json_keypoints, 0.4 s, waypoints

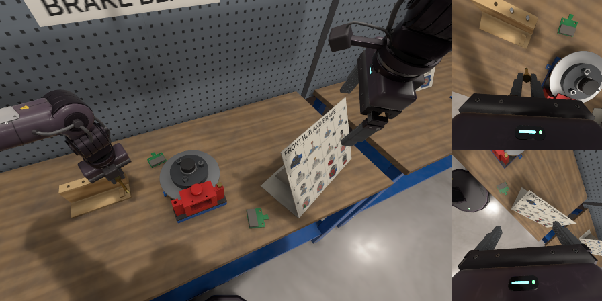R 444 -234 522, 29 0 -96, 94 -19 28, 110. L 480 333 235, 13 12 -98, 65 -76 -1, 16. Base. Head 0 50. Camera 132 1 787, 64 0 -77, 0 -100 0
{"right": {"points": [409.0, -233.5, 636.6, 382.7, -221.3, 503.2, 504.8, -246.2, 540.2]}, "left": {"points": [463.6, 318.2, 353.2, 491.3, 319.1, 235.0, 467.8, 346.5, 235.2]}, "base": [0.0, 0.0, 0.000], "head": [-0.001, 0.879]}

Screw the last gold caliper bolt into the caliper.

{"right": {"points": [409.2, -235.4, 636.2, 382.9, -222.9, 502.8, 505.0, -247.9, 539.8]}, "left": {"points": [437.7, 159.0, 355.6, 458.5, 170.4, 237.5, 442.9, 182.9, 237.7]}}
